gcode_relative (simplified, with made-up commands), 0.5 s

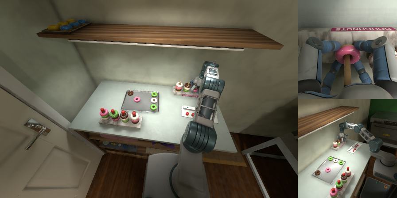R 766 -166 59, 13 1 -99, 71 70 10, 50, tips 0 -34 157, 35 0 157, 0 35 157, -34 0 156. Base. Camera 18 174 707, 66 9 -75, 14 -99 0

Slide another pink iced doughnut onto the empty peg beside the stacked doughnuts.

G91 G1 X0.3 Y-0.3 Z-5.5 A0.0 B0.0 C0.0 S47.3
M100 (thumb) 0.0 -2.7 1.6
M100 (index) 6.1 0.0 1.5
M100 (middle) 0.0 5.4 2.4
M100 (ring) -6.4 0.0 1.3
